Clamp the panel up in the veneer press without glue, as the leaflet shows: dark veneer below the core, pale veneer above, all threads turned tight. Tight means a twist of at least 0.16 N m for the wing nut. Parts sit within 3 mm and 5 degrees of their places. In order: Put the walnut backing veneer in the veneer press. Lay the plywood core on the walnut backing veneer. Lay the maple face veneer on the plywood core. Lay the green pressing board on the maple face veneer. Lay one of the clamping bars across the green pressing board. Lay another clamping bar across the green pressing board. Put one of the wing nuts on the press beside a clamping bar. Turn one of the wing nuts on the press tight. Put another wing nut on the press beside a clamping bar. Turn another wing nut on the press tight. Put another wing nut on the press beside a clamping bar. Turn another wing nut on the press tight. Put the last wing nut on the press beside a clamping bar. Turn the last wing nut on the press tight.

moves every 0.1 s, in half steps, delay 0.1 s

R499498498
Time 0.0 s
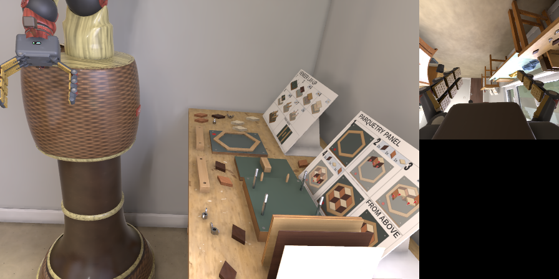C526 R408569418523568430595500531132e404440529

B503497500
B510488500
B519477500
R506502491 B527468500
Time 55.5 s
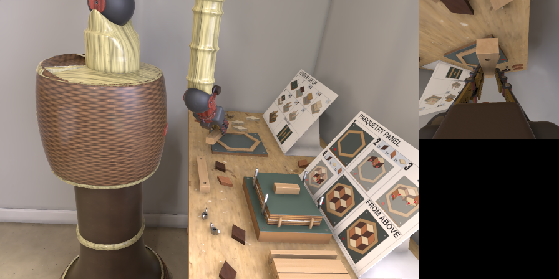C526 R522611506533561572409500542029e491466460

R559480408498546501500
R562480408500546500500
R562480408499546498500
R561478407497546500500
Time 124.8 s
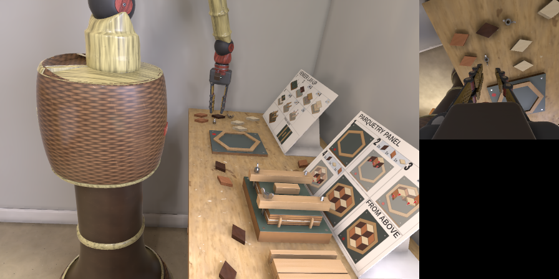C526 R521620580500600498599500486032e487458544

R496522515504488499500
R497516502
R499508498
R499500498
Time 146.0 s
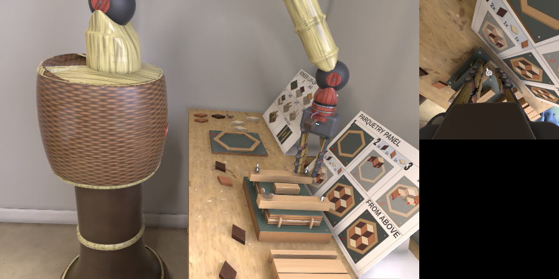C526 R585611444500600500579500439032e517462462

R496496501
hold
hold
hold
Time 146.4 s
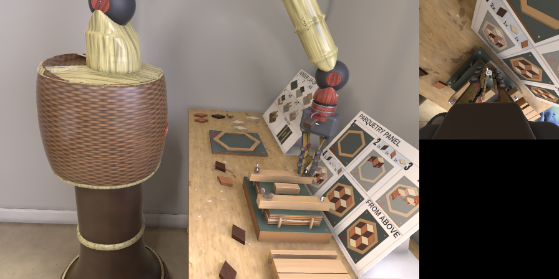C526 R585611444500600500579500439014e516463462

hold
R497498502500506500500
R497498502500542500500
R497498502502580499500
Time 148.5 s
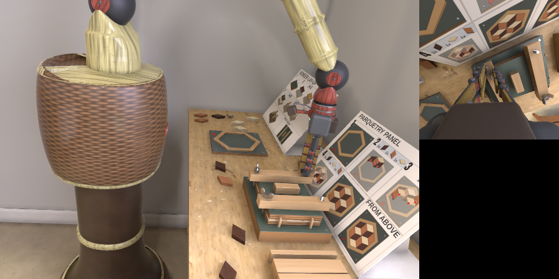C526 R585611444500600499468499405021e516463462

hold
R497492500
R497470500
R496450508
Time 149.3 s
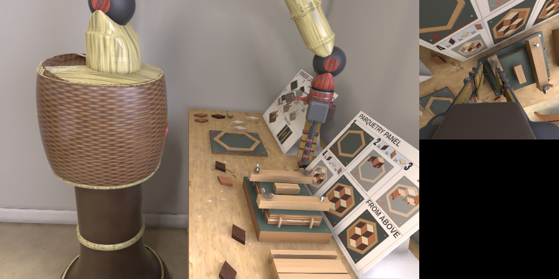C526 R582603452500600500467500406032e512455467

R469512611
R469510608
R468508607
R468508607
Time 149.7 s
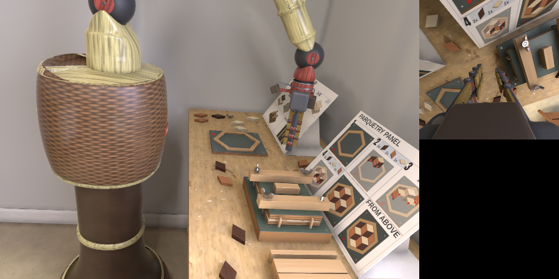C526 R576605475500600499467499406032e510453480

R467510608
R468510607
R468508607
R468508607
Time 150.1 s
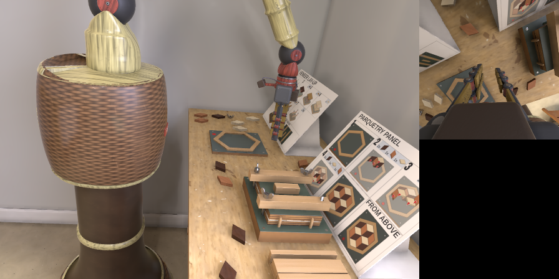C526 R570607498500600498467498406032e509452493

R468510607
R470510605
R470510605504500499500
R470508605
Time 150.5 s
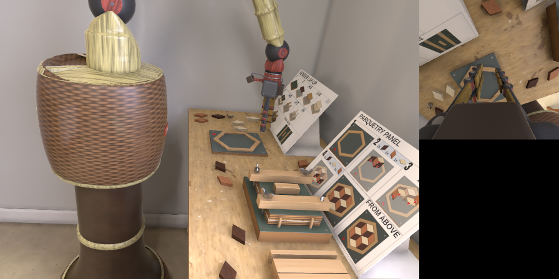C526 R563610521500600498467498406032e506453506

R468508607
R468508607
R468510607
R468510607
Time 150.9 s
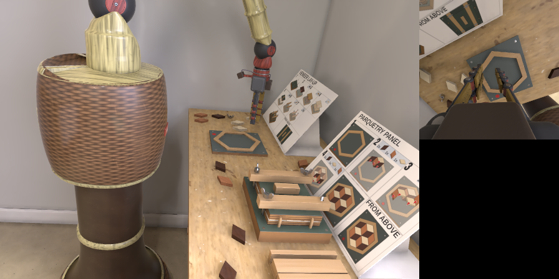C526 R557613544500600499467499406032e503456519

R469508608
R470508605
R470508605
R469508604
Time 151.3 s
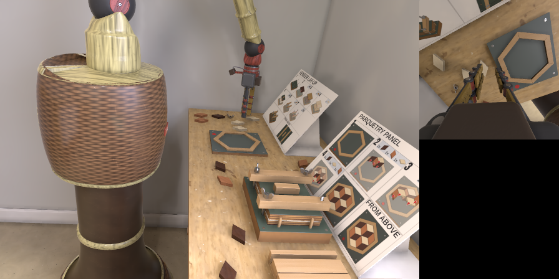C526 R551615567501600499467499406032e500460532

R470506605503500500500
R469508601
R473508593
R476508584
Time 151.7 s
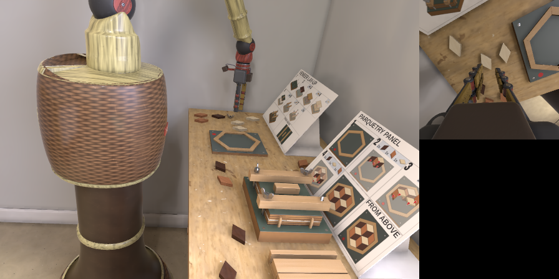C526 R545618589500600499467499406032e496466545

R479514567
R483522549
R490524527
R495520514
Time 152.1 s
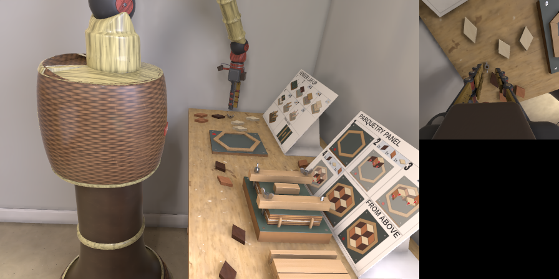C526 R540622605500600499467499406032e494472554

R498512504
R497506500
hold
hold
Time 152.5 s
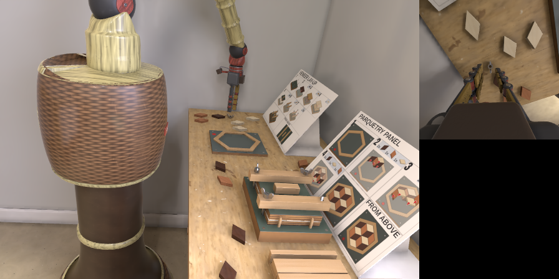C526 R540626607500600499467499406032e494476555

R499496498
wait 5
R498496497
R498496494
hold
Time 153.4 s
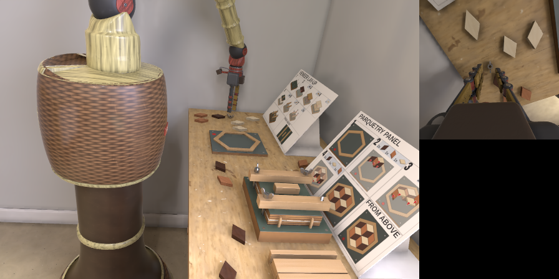C526 R540626606500600500467500406032e494476555

hold
hold
R501508494
R503520490
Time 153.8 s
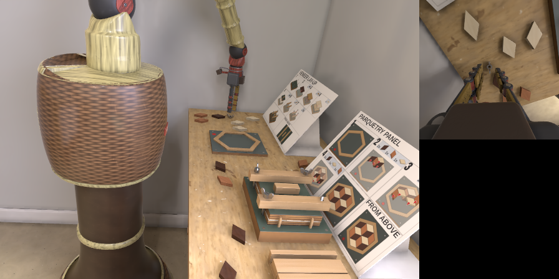C526 R540626606500600500467500406032e494476555

R500528490
R501526494
R498522497
R498516497
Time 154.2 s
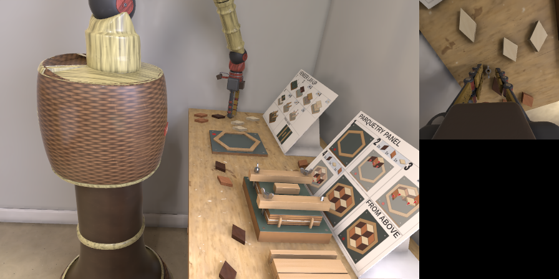C526 R541633605500600499467499406032e496480556

R499506498
hold
hold
R496496498500502500468
hold
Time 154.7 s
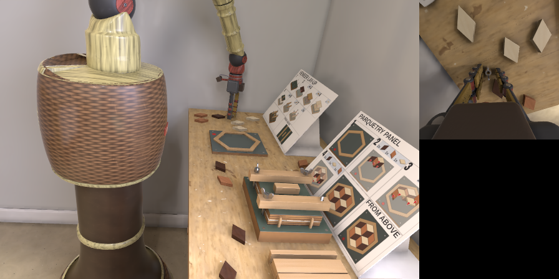C526 R541635605500600500467500406032e497482556

hold
R499496498
hold
hold
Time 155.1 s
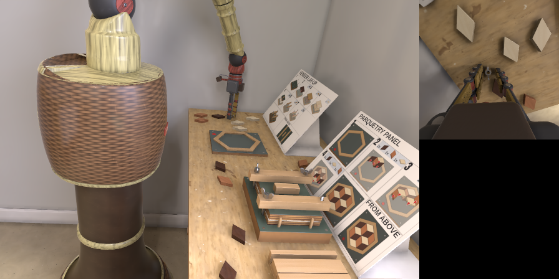C526 R541635605500600499466499406030e496482556

hold
hold
hold
hold
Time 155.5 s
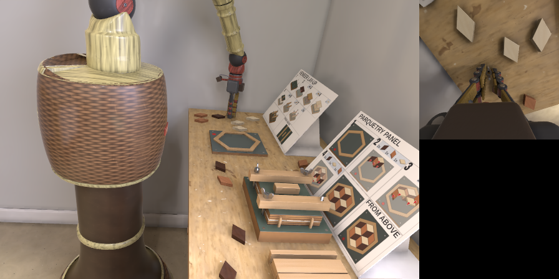C526 R541635605500600499466499406014e497482556

hold
hold
R498470497
R499444491
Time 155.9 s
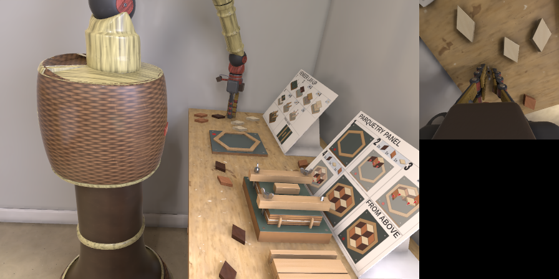C526 R541635605500600499466499406013e497482556

R506420471500498500500
R511418443500496500500
R520428422500494500500
R523444405498494501500
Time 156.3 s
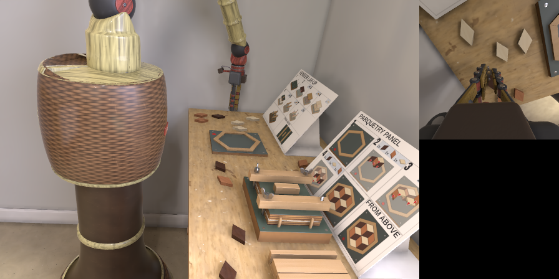C526 R542621599501600500468501405013e495470550

R525454398498494501500
R525456398498494501500
R524456396498494501500
R526458395497494500500
